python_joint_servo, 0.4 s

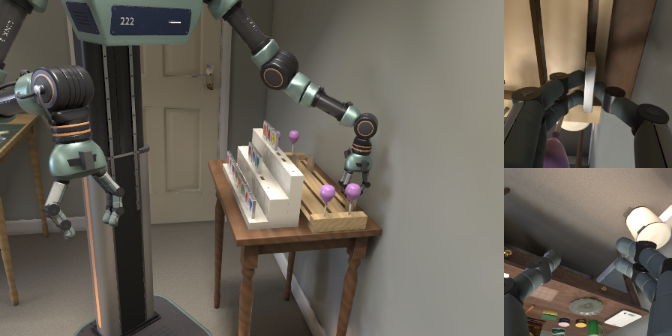R joints -8 32 120 30 -96 -74, 411 -338 265, 21 0 -98, 0 100 0, 56, tips 0 -37 145, 12 36 146, -12 36 146. L joints 27 28 37 28 -70 -147, 478 506 84, -2 -3 -100, 55 83 -3, 7, tips 0 14 146, 12 -10 148, -12 -11 148. Torso joints 928. Base. Camera 1022 -611 630, -62 70 -37, 73 68 6
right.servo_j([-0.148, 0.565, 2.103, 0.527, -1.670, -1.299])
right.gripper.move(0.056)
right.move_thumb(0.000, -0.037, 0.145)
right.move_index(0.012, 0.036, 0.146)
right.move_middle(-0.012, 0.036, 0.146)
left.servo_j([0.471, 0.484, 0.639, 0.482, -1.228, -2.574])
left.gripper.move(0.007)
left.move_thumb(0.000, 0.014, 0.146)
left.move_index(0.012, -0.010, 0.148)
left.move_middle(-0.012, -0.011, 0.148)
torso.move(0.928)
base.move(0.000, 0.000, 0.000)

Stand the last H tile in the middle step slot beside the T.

right.servo_j([-0.150, 0.567, 2.104, 0.528, -1.669, -1.297])
right.gripper.move(0.057)
right.move_index(0.012, 0.037, 0.146)
right.move_middle(-0.012, 0.037, 0.146)
left.servo_j([0.423, 0.504, 0.758, 0.501, -1.297, -2.523])
left.gripper.move(0.000)
left.move_thumb(0.000, 0.002, 0.140)
left.move_index(0.012, -0.003, 0.143)
left.move_middle(-0.012, -0.003, 0.143)
